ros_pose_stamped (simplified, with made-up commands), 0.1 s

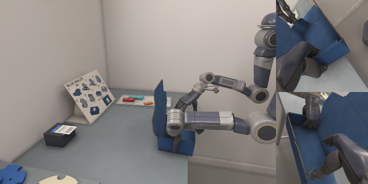R 454 -62 914, 7 4 -100, 76 64 8, 96, tips 15 -12 123, 21 105 124, 4 106 125, -12 107 122, -28 104 102. L 508 129 824, 9 6 -99, 2 100 7, 3, tips 18 -36 123, 22 -54 126, 6 -55 126, -12 -60 120, -27 -59 108. Base. Camera 482 865 1388, 25 -90 -35, -97 -26 -3
right_pose: {position: {x: 0.4544, y: -0.0619, z: 0.9135}, orientation: {x: 0.423, y: 0.905, z: 0.032, w: 0.024}}
right_gripper: {position: 0.0960}
right_thumb: {thumb_x: 0.0152, thumb_y: -0.0120, thumb_z: 0.1229}
right_index: {index_x: 0.0211, index_y: 0.1055, index_z: 0.1243}
right_middle: {middle_x: 0.0042, middle_y: 0.1065, middle_z: 0.1250}
right_ring: {ring_x: -0.0122, ring_y: 0.1067, ring_z: 0.1217}
right_little: {little_x: -0.0278, little_y: 0.1043, little_z: 0.1020}
left_pose: {position: {x: 0.5084, y: 0.1292, z: 0.8243}, orientation: {x: 0.011, y: 0.998, z: 0.033, w: 0.045}}
left_gripper: {position: 0.0035}
left_thumb: {thumb_x: 0.0176, thumb_y: -0.0357, thumb_z: 0.1227}
left_index: {index_x: 0.0225, index_y: -0.0537, index_z: 0.1257}
left_middle: {middle_x: 0.0063, middle_y: -0.0546, middle_z: 0.1262}
left_ring: {ring_x: -0.0120, ring_y: -0.0597, ring_z: 0.1199}
left_little: {little_x: -0.0269, little_y: -0.0586, little_z: 0.1085}
base: {forward: 0.0000, left: 0.0000, turn_left: 0.000}

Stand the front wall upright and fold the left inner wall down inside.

right_pose: {position: {x: 0.4394, y: -0.0481, z: 0.9153}, orientation: {x: 0.531, y: 0.845, z: 0.044, w: 0.034}}
right_thumb: {thumb_x: 0.0152, thumb_y: -0.0122, thumb_z: 0.1228}
right_index: {index_x: 0.0211, index_y: 0.1055, index_z: 0.1242}
right_middle: {middle_x: 0.0042, middle_y: 0.1059, middle_z: 0.1244}
right_ring: {ring_x: -0.0128, ring_y: 0.1061, ring_z: 0.1219}
right_little: {little_x: -0.0278, little_y: 0.1032, little_z: 0.1031}
left_pose: {position: {x: 0.5071, y: 0.1300, z: 0.8166}, orientation: {x: 0.011, y: 0.998, z: 0.036, w: 0.041}}
left_gripper: {position: 0.0001}
left_thumb: {thumb_x: 0.0188, thumb_y: -0.0648, thumb_z: 0.1089}
left_index: {index_x: 0.0192, index_y: -0.0342, index_z: 0.1165}
left_middle: {middle_x: 0.0052, middle_y: -0.0412, middle_z: 0.1201}
left_ring: {ring_x: -0.0120, ring_y: -0.0595, ring_z: 0.1199}
left_little: {little_x: -0.0274, little_y: -0.0592, little_z: 0.1089}
base: {forward: -0.0001, left: 0.0000, turn_left: 0.000}
